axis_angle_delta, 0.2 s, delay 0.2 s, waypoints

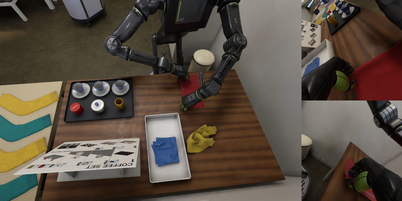R 328 -48 20, 3 27 -96, 12 95 28, 12, tips 15 33 125, 21 60 125, 4 60 125, -13 61 122, -28 63 109. L 537 -74 23, 1 22 -97, 6 97 22, 13, tips 15 -33 124, 21 -61 125, 4 -61 125, -12 -61 122, -28 -63 110. Base. Camera 850 -374 802, -44 9 -90, 18 98 1

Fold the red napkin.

right position: 0.0 -0.2 0.0; rotation: -0.97 0.25 -0.03 0.9; gripper: 1.8; thumb: 0.0 -0.3 0.0; index: 0.0 0.3 0.0; middle: 0.0 0.3 0.0; ring: 0.0 0.3 0.0; little: 0.0 0.3 0.0
left position: 0.0 -0.2 0.0; gripper: 1.8; thumb: 0.0 0.3 0.0; index: 0.0 -0.3 0.0; middle: 0.0 -0.2 0.0; ring: 0.0 -0.3 0.0; little: 0.0 -0.3 0.0
base: 0.1 -0.1 0.0
